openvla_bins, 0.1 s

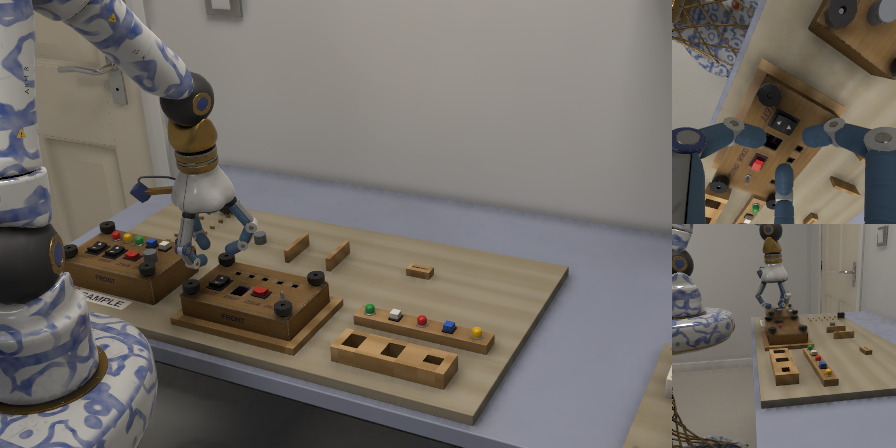R -184 47 1411, 8 87 48, 48 -46 75, 38, tips 0 -27 132, 24 13 133, -23 14 132. Base. Camera 766, -7 -90 -44

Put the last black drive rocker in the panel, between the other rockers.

128 128 128 128 128 128 68 128 128 128 128 128 128 128 128 128 128 138 128
